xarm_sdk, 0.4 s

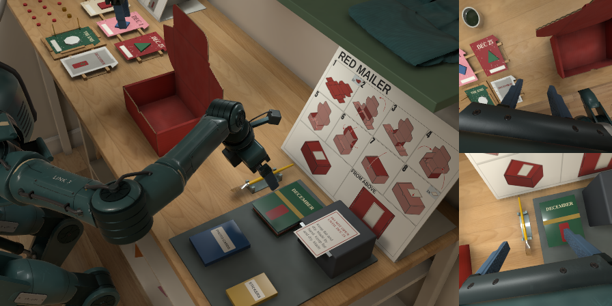R 537 -378 105, 41 1 -91, 1 -100 -1, 110. L 484 187 229, 8 -1 -100, -55 -83 -3, 50. Base. Camera 16 -1075 965, 39 61 -68, 84 -54 0
right.set_servo_cartesian([537.3, -377.5, 105.1, -179.6, -24.3, 0.4])
right.set_gripper_position(849)
left.set_servo_cartesian([483.8, 186.5, 228.5, -178.0, -3.9, -33.6])
left.set_gripper_position(390)
base.move(0.0, 0.0, 0.0)

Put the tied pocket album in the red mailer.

right.set_servo_cartesian([573.8, -444.8, 70.9, -180.1, -24.3, 0.7])
left.set_servo_cartesian([484.1, 186.2, 227.3, -177.8, -3.9, -33.5])
